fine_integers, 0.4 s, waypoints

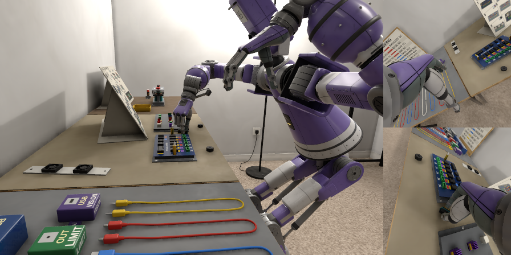R 472 -75 18, 0 0 -100, 55 84 0, 5, tips 15 32 124, 16 59 125, 6 44 63, -10 42 56. L 348 367 259, 0 0 -100, -100 0 0, 96, tips 15 12 123, 21 -106 124, 4 -106 125, -13 -107 122. Base. Camera 565 965 317, -11 -96 -26, -99 12 1
47180,-7475,1791,8930,30099,15,498,1467,3175,12445,1572,5910,12528,647,4436,6326,-1002,4241,5583,34790,36732,25928,22215,-22212,1,9600,1506,1201,12308,2107,-10567,12423,400,-10621,12529,-1252,-10689,12155,0,0,0

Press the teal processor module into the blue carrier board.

47186,-7477,1720,9004,30064,-8,1573,1458,2297,12443,1480,6912,12512,649,4397,6522,-1002,4152,5930,34828,36753,26005,22221,-22208,6,9600,1506,1201,12308,2107,-10566,12423,400,-10621,12529,-1252,-10689,12155,3,4,0
